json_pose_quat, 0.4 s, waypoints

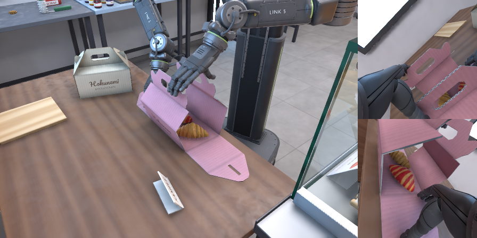R 587 -100 12, 3 1 -100, 94 34 4, 81, tips 13 -10 102, 18 88 105, 4 90 106, -11 90 102, -24 87 86. L 658 75 169, 3 -2 -100, -93 36 -4, 81, tips 13 31 89, 17 -111 89, 4 -110 91, -11 -111 88, -26 -105 69. Base. Camera 1209 402 539, -66 -45 -60, -56 83 -1
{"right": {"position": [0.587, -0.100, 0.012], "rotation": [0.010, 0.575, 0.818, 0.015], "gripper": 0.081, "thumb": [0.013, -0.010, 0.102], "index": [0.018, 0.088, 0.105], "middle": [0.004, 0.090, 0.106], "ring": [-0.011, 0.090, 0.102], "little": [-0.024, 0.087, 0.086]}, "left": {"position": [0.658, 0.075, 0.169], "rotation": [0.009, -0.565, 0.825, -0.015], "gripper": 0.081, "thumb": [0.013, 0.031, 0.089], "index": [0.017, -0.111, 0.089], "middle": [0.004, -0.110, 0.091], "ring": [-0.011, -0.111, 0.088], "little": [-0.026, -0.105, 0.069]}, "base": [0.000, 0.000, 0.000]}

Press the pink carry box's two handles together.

{"right": {"position": [0.587, -0.100, 0.003], "rotation": [0.006, 0.575, 0.818, 0.010], "gripper": 0.072, "thumb": [0.014, -0.005, 0.103], "index": [0.018, 0.089, 0.104], "middle": [0.004, 0.088, 0.106]}, "left": {"position": [0.654, 0.077, 0.169], "rotation": [0.000, -0.565, 0.825, -0.002], "index": [0.017, -0.110, 0.090], "middle": [0.003, -0.110, 0.091], "little": [-0.026, -0.105, 0.070]}}
